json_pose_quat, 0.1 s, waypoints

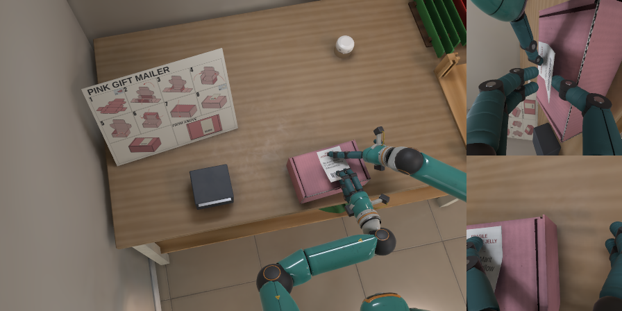R 601 -212 860, 55 20 -81, -6 -96 -27, 126, tips 0 -89 136, 12 88 138, -12 88 138. L 518 -119 916, 90 -7 -42, -42 2 -91, 16, tips 0 17 145, 12 -15 147, -12 -15 147. Base. Camera 281 317 2146, 32 -12 -94, -35 -94 0
{"right": {"position": [0.601, -0.212, 0.860], "rotation": [0.124, -0.949, 0.068, -0.283], "gripper": 0.126, "thumb": [0.000, -0.089, 0.136], "index": [0.012, 0.088, 0.138], "middle": [-0.012, 0.088, 0.138]}, "left": {"position": [0.518, -0.119, 0.916], "rotation": [0.363, -0.577, 0.614, -0.397], "gripper": 0.016, "thumb": [0.000, 0.017, 0.145], "index": [0.012, -0.015, 0.147], "middle": [-0.012, -0.015, 0.147]}, "base": [0.000, 0.000, 0.000]}

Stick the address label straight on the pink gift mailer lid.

{"right": {"rotation": [0.124, -0.949, 0.068, -0.282], "thumb": [0.000, -0.081, 0.142], "index": [0.012, 0.088, 0.137], "middle": [-0.012, 0.088, 0.137]}, "left": {"position": [0.518, -0.120, 0.916], "gripper": 0.015, "index": [0.012, -0.016, 0.147]}}
